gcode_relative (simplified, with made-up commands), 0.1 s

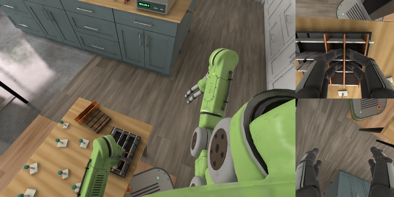R 384 -414 973, 0 0 -100, 19 98 0, 126, tips 18 -74 147, 18 74 147, -18 74 147, -18 -74 147. L 274 80 800, 2 -1 -100, -76 65 -2, 1, tips 19 8 146, 18 -10 146, -18 -9 146, -18 8 146. Base. Camera 97 -24 1591, 51 -17 -84, -32 -95 0

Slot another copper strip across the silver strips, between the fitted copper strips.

T2 G91 G1 X0.0 Y0.0 Z0.0 A0.0 B0.0 C0.0 S5.3
T2 M100 (thumb) 0.0 1.4 0.0
T2 M100 (index) 0.0 -1.8 0.3
T2 M100 (middle) 0.0 -1.7 0.2
